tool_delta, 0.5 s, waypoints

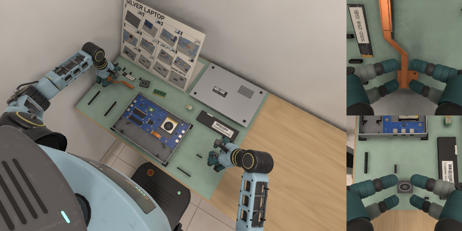R 122 800 129, -42 86 28, 56 0 83, 16, tips 19 -16 109, 19 16 109, -19 16 109, -19 -16 109. L -361 893 518, 0 100 0, -56 0 -83, 14, tips 19 15 109, 19 -15 109, -19 -15 109, -19 15 109. Base. Camera 916, -5 94 33, 100 5 0

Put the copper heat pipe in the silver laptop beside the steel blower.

R500500500500500500499t500500500i500500500m500500500r500500500 L500500516t500500500i500500500m500500500r500500500 B500500500
